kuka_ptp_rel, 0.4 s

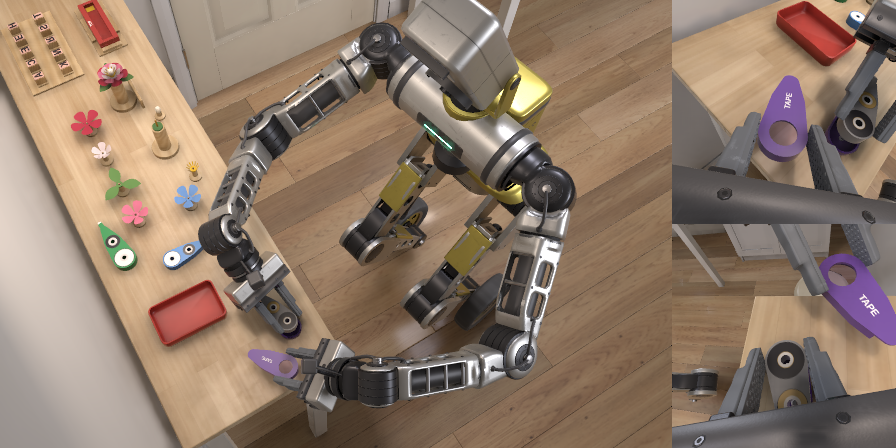R joints 70 12 -50 65 -87 81 -52, 539 46 56, -6 74 -67, 100 9 0, 37. L joints 60 31 -35 78 -97 75 -35, 599 122 71, 35 -71 -62, -90 -44 0, 44. Torso joints 242. Base. Camera 756 411 1272, -31 -33 -89, -75 67 1

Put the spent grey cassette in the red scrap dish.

R: PTP_REL {A1 -0.12, A2 6.90, A3 -1.14, A4 11.13, A5 -10.74, A6 -9.78, A7 24.69}
R: GRIP(31.2)
L: GRIP(34.1)
